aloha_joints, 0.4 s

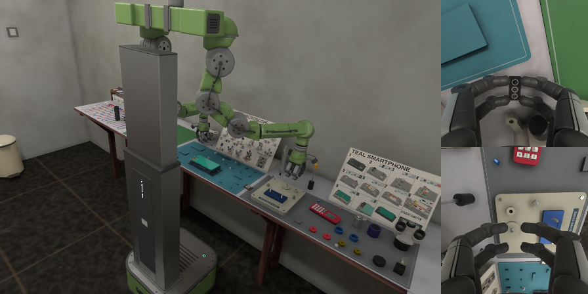R joints 47 -13 54 54 141 117 -86, 361 -492 102, 0 0 -100, -100 0 0, 18, tips 19 -17 131, 18 17 131, -18 17 130, -18 -17 131. L joints 4 4 12 69 148 102 32, 474 228 -3, 0 0 -100, 37 93 0, 14, tips 18 16 130, 18 -15 130, -18 -15 130, -18 16 131. Torso joints 847. Base. Camera -775 -905 807, 71 55 -45, 64 -76 7
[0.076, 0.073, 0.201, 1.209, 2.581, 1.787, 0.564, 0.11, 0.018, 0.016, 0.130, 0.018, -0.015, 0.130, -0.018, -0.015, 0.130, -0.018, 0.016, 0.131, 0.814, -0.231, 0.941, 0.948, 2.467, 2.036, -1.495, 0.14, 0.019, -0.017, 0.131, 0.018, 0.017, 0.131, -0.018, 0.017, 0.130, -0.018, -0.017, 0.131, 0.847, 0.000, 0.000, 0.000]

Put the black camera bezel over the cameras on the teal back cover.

[0.074, 0.034, 0.251, 1.269, 2.536, 1.883, 0.538, 0.00, 0.018, 0.013, 0.129, 0.018, -0.009, 0.127, -0.018, -0.009, 0.127, -0.018, 0.010, 0.128, 0.814, -0.231, 0.941, 0.948, 2.468, 2.036, -1.495, 0.15, 0.019, -0.017, 0.131, 0.018, 0.017, 0.131, -0.018, 0.017, 0.130, -0.018, -0.018, 0.131, 0.848, 0.000, 0.000, 0.000]
